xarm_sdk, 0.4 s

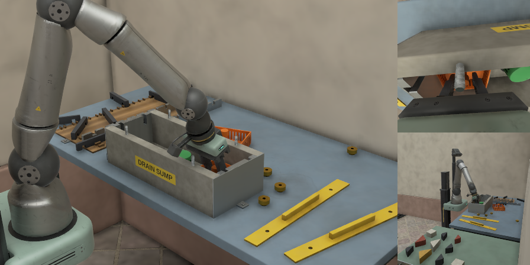R 419 -225 59, 36 0 -93, 1 100 0, 40. Base. Camera -529 -1147 777, 63 65 -42, 71 -70 -2
arm.set_servo_cartesian([418.6, -225.1, 58.8, 179.9, 21.3, 179.6])
arm.set_gripper_position(306)
base.move(0.0, 0.0, 0.0)

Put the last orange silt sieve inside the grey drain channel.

arm.set_servo_cartesian([425.9, -218.7, 118.0, 179.8, 20.6, 180.6])
arm.set_gripper_position(383)
